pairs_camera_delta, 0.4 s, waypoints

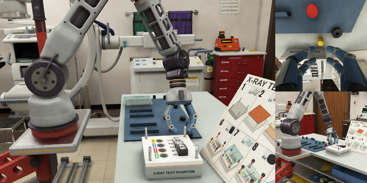R 155 135 797, 5 99 -14, 100 -4 5, 29, tips 18 -23 147, 18 22 146, -18 23 147, -18 -23 147. Base. Camera 405, -3 -96 -26

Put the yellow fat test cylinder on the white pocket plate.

position x=+0 y=+24 z=+8 rotation rx=+0.0 ry=+0.4 rz=+0.1 grip=-1 thumb thumb_x=+0 thumb_y=+2 thumb_z=+0 index index_x=+0 index_y=-1 index_z=+1 middle middle_x=+0 middle_y=-1 middle_z=+0 ring ring_x=+0 ring_y=+1 ring_z=-1 | base forward=+0 left=+0 turn_left=+0.0
